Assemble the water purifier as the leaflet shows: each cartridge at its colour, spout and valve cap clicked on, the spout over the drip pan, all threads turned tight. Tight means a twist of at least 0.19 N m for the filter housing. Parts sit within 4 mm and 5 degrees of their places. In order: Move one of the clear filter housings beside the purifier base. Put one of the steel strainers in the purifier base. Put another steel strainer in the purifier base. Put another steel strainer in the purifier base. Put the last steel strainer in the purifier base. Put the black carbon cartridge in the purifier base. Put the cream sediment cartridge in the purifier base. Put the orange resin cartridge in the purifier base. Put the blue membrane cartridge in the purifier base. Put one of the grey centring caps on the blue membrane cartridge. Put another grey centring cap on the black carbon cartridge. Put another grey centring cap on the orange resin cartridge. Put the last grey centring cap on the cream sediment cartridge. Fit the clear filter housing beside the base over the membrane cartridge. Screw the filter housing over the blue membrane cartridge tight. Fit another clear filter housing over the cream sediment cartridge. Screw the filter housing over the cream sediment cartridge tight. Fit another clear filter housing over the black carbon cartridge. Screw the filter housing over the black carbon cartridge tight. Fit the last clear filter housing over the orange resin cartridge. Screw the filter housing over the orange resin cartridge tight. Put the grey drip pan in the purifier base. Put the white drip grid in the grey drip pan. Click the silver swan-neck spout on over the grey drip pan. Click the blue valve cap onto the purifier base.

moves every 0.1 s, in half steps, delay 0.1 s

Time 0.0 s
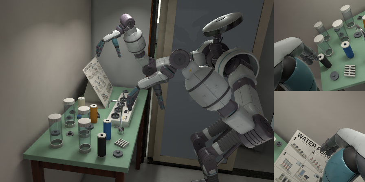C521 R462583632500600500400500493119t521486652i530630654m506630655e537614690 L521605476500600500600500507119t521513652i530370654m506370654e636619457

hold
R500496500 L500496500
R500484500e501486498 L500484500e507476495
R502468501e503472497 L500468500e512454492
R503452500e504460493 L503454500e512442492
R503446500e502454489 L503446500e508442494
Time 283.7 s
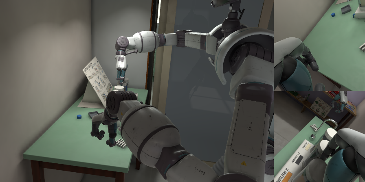C521 R488618595500600499515499401039t521517653i521598655m509555593e582551649 L478635446500600499574500433018t524469633i525414636m509446593e563601337

R501498496503384497500
R500498497503384497500e403496452
R500500497504400495500
R500498497504442495500
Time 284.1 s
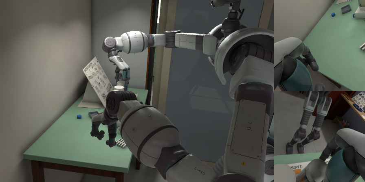C521 R488618595500600499582500442039t521517653i521598655m509555593e564551641 L478635446500600499574500433018t524469633i525414636m509446593e563601337

hold
hold
hold
hold
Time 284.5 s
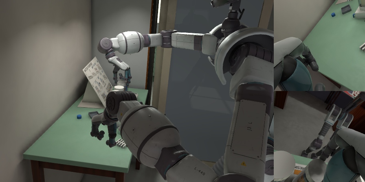C521 R488618594502600501590499456039t521517653i521598655m509555593e562551639 L478635446500600500574500433018t524469633i525414636m509446593e563601337

R498500499502502501500t500501500i500498500
R498500499502508501500t500504500i500495500
R499500502500516500500t500505500i500495500
R500500503500526500500i500499500
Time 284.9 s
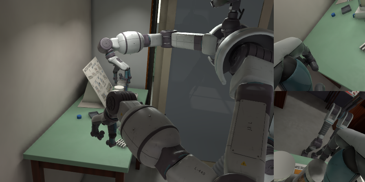C521 R488618594501600502588500453036t521519653i521596655m509555593e563551640 L478635445500600500574500433018t524469633i525414636m509446593e563601337

R500500503499558502500t501504499i501494499e541498523
R500500500499590502500t502514498i502483497m500499497
R500500503499608502500t503525495i504472494m500499496e588498543
R502500504499612502500t503528494i504470493
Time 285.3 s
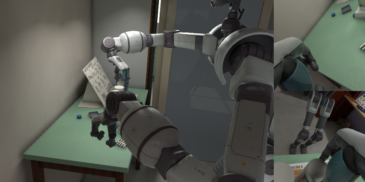C521 R487618594502600502557501418033t521521653i521594654m509554591e574551645 L478635445500600500574500433018t524469633i525414636m509446593e563600337

R502498504497614503500t503529494i504470494m500500496e609494543
R503498503497612503500m500500496
R503498503497606503500t504529494i504470493m500500496
R503500503497598503500m500500496e598484525
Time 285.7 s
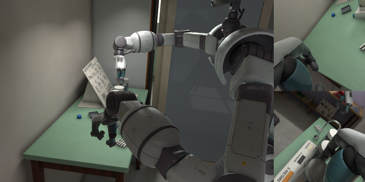C521 R487618595503600501482502402032t520522653i521594655m509554586e594550653 L478635446500600500574500433018t524469633i525414636m509446593e563600337

R504500501497588503500
R503500500499578504500m500500496
R503500500500572503500
R503500500500570503500m500501497
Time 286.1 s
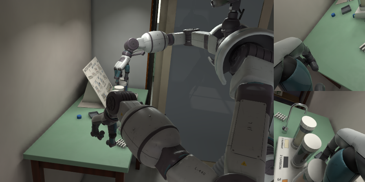C521 R487618595502600499429501430032t521522653i521593655m509554582e608547656 L478635446500600500574500433018t524469633i525414636m509446593e563601337

R504500498500568503500
R504500498500566503500
R503500497499566502500m500501499
R503500497500568500500
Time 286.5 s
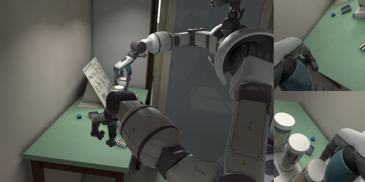C521 R488618595501600499404501471032t520522653i521593655m509555580e613547656 L478635446500600500574500433018t524469633i525414636m509446593e563601337

R503500497502570501500
R501500496502572501500
R501500496502580501500e453506493
R501500496502590501500
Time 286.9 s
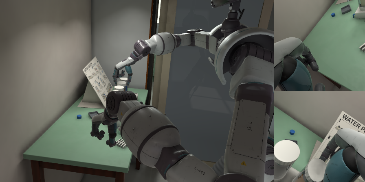C521 R488618595500600498402501521033t520522653i521593655m509556579e608548656 L478635446500600500574500433018t524469633i525414636m509446593e563601337

R501500496503600500500
R498500496503608500500e385516473
R497500495504610498500
R497500495504612498500t505530493i504471493e373518457
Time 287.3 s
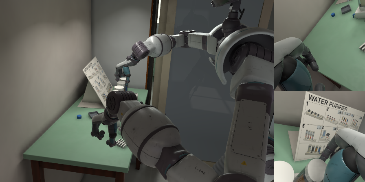C521 R489618595498600497440501580033t520521653i521593655m509556579e588552651 L478635446500600499574500433018t524469633i525414636m509446593e563601337

R498500496504584498500
R497498497504542498500
hold
hold
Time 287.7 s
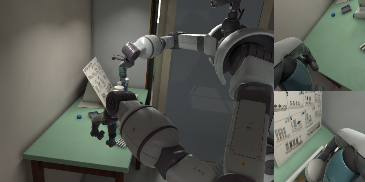C521 R489618595498600499484500599033t519522653i521593655m509556579e577554646 L478635446500600500574500433018t524469633i525414636m509446593e563601337

R500500500500500500500t507530494
hold
hold
hold
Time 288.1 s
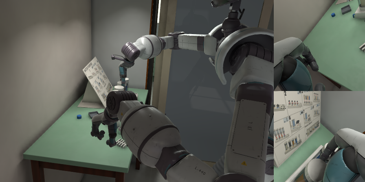C521 R489618595498600499485501599033t521521653i521593655m509556579e577554647 L478635445500600500574500433018t524469633i525414636m509446593e563600337

hold
R496500499501502498500t503517497i502484497
R494498498501504498500t500502500i500498500
R494498498501502498500t500499500i500501500
R496500499501490498500
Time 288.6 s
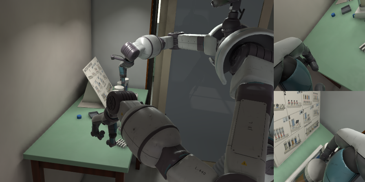C521 R489618595498600499486500599035t520521653i521595655m509556579e576554646 L478635446500600500574500433018t524469633i525414636m509446593e563601337

R497500500500454500500t501499500i500500499
R499500502500418500500i501500500
R502498501500400503500t501496500i500503500e606478537
R503498500499396502500t500496500
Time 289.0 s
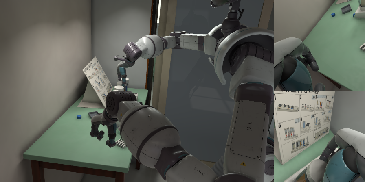C521 R488618595500600500450500587037t522518653i522596654m509556579e588552651 L478635445500600500574500433018t524469633i525414636m509446593e563600337

R502498501499396502500i500502500
R500500503497398503500t500499500m500499506
R499500502497406503500t500501500m500498509
R500500503496416502500t500502500m500498509e563484510
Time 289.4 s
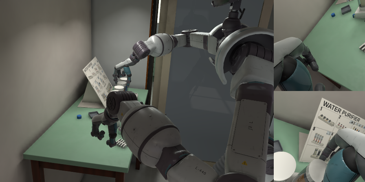C521 R488618595501600500405500532041t522515653i522599655m509555582e607549655 L478635446500600500574500433018t524469633i525414636m509446593e563600337

R500500500496422502500m500500507
R499498502496428502500m500501505
R500500500496432502500
R499500502497434500500
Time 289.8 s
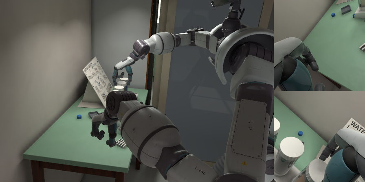C521 R488618595501600500402501478039t522517653i522599655m509554591e612547656 L478635445500600500574500433018t524469633i525414636m509446593e563600337

R499500502497436500500m500500501
R498500499497436500500
R498500499497434500500e464502495
R498500499498428499500
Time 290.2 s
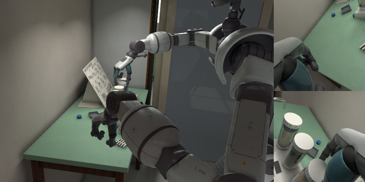C521 R488618595500600500422500437039t521517653i522599655m509555592e609548656 L478635446500600500574500433018t524469633i525414636m509446593e563600337

R498498499500422497500
R498500496500414497500
R498500496500404497500e409510479
R498500499500398497500
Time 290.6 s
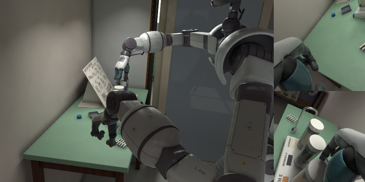C521 R488618595500600500468500405039t521517653i522599655m509555593e595550653 L478634446500600500574500433018t524469633i525414636m509446593e563601337

R497498497500394497500
R500502497501394496500e393508462
R498500496501394496500
R500498497503394497500e405496457
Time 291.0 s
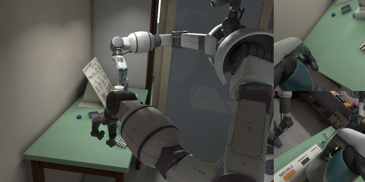C521 R488619595500600500541500409039t521517653i522599655m509555593e575552646 L478635446500600499574500433018t524469633i525414636m509446593e563601337

R501498496503394497500
R500498497503410497500
R500500497503448497500e460494478
hold
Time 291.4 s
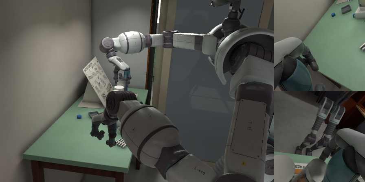C521 R488618594500600500589500453039t521517653i522599655m509555593e563551640 L478635445500600500574500433018t524469633i525414636m509446593e563601337

hold
hold
hold
R500500500501504498500t500501500i500499500
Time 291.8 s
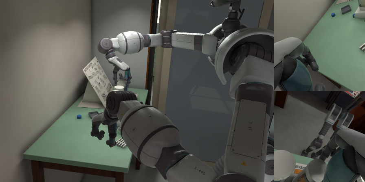C521 R488618594501600501590500456039t521517653i522599655m509555593e562551639 L478634446500600500574500433018t524469633i525414636m509446593e563601337

R500500500501508498500t500504500i500496500
R500500500500514500500t500508500i500492500
R502500501500526500500t500505500i500495500
R502500501500558500500t500500499i500499500
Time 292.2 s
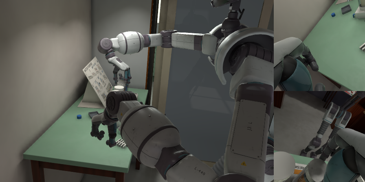C521 R488618594501600501586500449035t521520653i522596655m509555593e564551640 L478635445500600500574500433018t524469633i525414636m509446593e563601337

R499502502500590500500t501510499i501489499m500500498e564502533
R500502503499608502500t503522496i503479496m500499496
R500498503497612503500t504530494i504471494e604494546
R503500503497614503500t503528494m500500496
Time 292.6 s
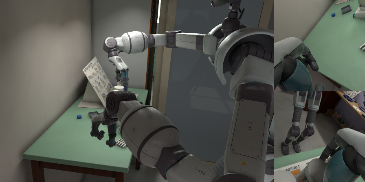C521 R488619595502600502540501408032t521522653i522595655m509554590e579551647 L478635445500600500574500433018t524469633i525414636m509446593e563600337

R502500501497612503500t503530493i504470493m500500496
R502500501497606503500m500500496e605484531
R502498501497598503500m500500496
R503498500497588503500m500500496
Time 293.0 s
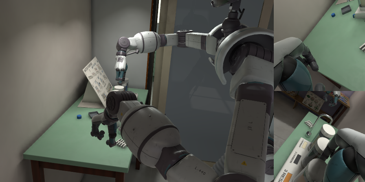C521 R488619595503600500465501406032t521522653i522594654m509554585e599549654 L478635446500600500574500433018t524469633i525414636m509446593e563601337

R503498500499578504500
R503498500499572504500m500500496
R501498498500570503500
R501498498500568503500
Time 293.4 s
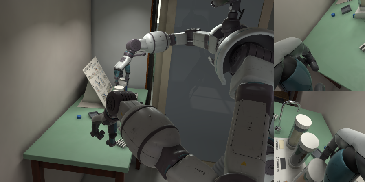C521 R488619595502600498421501439032t520522653i522594654m509554580e610547656 L478635446500600500574500433018t524469633i525414636m509446593e563601337

R501498498500566503500t504530493m500502499
R501498498500566503500
R501498498502568501500
R500498497502570501500
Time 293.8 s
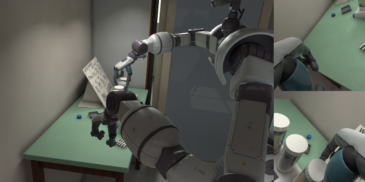C521 R488619595501600498402500483033t520522653i522594654m509556579e613548656 L478635446500600500574500433018t524469633i525414636m509446593e563601337

R500498497502572501500
R500498497502580501500e453506493
R500498497502590501500
R500498497503600500500
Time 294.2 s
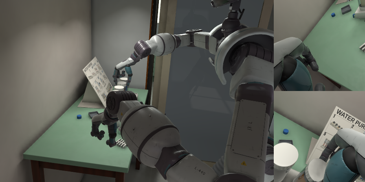C521 R488619595500600497407501536033t520522653i522594655m509556579e605549655 L478634446500600500574500433018t524469633i525414636m509446593e563600337

R498498499504608498500t506530493e383518472
R498498499504612498500
R498498499504614498500t511530494e371520456
R502500501500470500500t520530494
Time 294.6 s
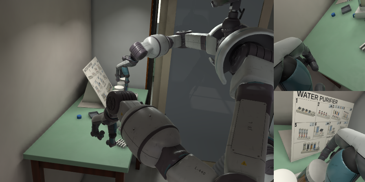C521 R488619595497600498455501590030t507524651i525593655m509556579e583553649 L478635445500600499574500433018t524469633i525414636m509446593e563600337

Rt525529495
Rt515528495
Rt502530493
Rt495529493
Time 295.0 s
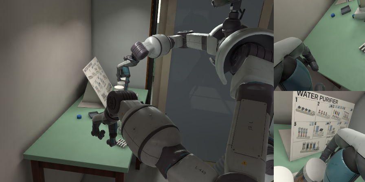C521 R489619596498600497436501577032t521522653i522593654m509556579e593552652 L479634446499600499574500433018t524469633i525414636m509446593e563601337

R491500492501514498500
R494498492504544498500t500528494i505473494
R492498491505558497500e414510470
R489496488504540498500t506525496i504474494
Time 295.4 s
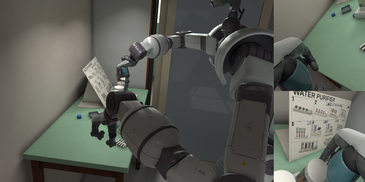C521 R488619595498600498453501588030t508524651i524593655m509556579e584553649 L478634446500600500574500433018t524469633i525414636m509446593e563600337

R489496488t511522497i502475494
Rt514520498i501478495
Rt515519498i501479495
R492496491t515518499i500480496
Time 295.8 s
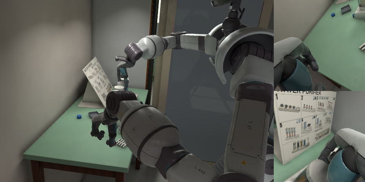C521 R488619595498600500463499593029t503525651i525592655m509556579e581554648 L478634446500600499574500433018t524469633i525414636m509446593e563600337

Rt515517499
Rt516517499
Ri502480496e487480497
Re484464497
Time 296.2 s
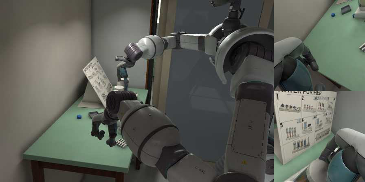C521 R488619595499600500463499593030t503525651i523593655m509556579e581552648 L478634446500600500574500433018t524469633i525414636m509446593e563600337

Re483458495
Re483458495
Re483462493
Re483460493
